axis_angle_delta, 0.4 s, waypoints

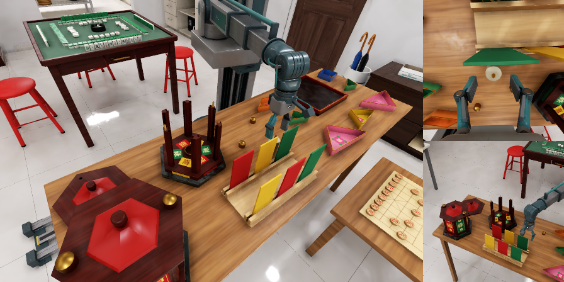R 131 743 106, -3 10 -100, 97 23 0, 66. Base. Camera 574 1157 577, -31 -65 -69, -92 39 5

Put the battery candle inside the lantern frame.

position: 0.0 0.0 -5.1
base: 0.0 0.0 0.0
